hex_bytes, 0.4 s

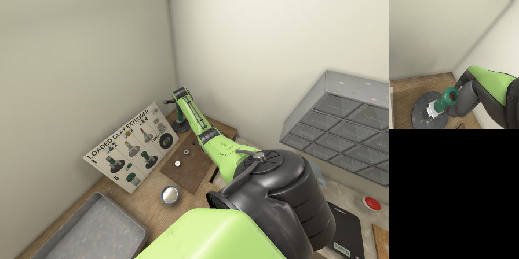R -97 598 639, 0 100 0, -12 0 99, 27, tips 16 17 125, 14 72 125, 6 45 69, -10 42 62. Base. Head -38 52. Camera 754, 0 78 62, 100 0 0

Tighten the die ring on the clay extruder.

800800800800800800AC074576A81C88C88E81D800800800800800800801800803800800
